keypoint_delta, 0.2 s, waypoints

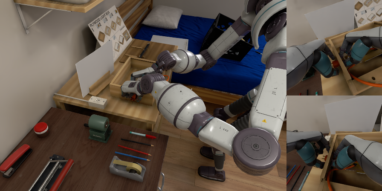R -16 714 815, -24 76 -60, -93 0 37, 2, tips 24 41 154, 24 71 156, 9 56 78. L -30 711 780, 4 96 29, 93 7 -35, 24, tips 22 -27 153, 22 -89 155, 9 -54 93. Base. Camera 764, 3 66 75, 100 -4 0

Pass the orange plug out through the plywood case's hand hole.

R500500499495500502504500499t504526491i505473489m500500500 L500500500494499502507500497t500495500i500505500m500500500
